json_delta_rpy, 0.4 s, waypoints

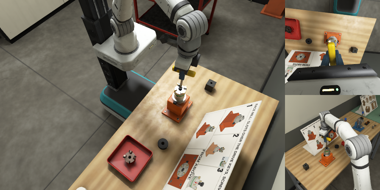R 557 -196 279, -1 0 -100, -19 98 0, 17. Base. Camera 743 -632 864, -37 39 -84, 80 60 -8

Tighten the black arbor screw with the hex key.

{"arm": {"position": {"x": 0.9, "y": -0.5, "z": 0.7}, "rotation": {"roll": 0.1, "pitch": -0.6, "yaw": -52.4}, "grip": 0.00}, "base": {"forward": 0.0, "left": -0.1, "turn_left": 0.0}}
